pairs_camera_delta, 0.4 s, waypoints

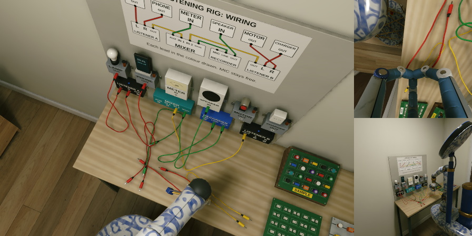R 62 310 1108, -1 37 93, 67 -69 28, 0, tips 0 -7 133, 6 4 133, -8 4 133. Base. Camera 1282, 1 -38 -93

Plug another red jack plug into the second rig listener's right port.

position x=+44 y=+33 z=+42 rotation rx=+0.0 ry=+0.4 rz=-0.2 grip=+12 thumb thumb_x=+0 thumb_y=+16 thumb_z=-14 index index_x=-20 index_y=-12 index_z=-21 middle middle_x=+21 middle_y=-12 middle_z=-21 | base forward=+0 left=+0 turn_left=+0.0
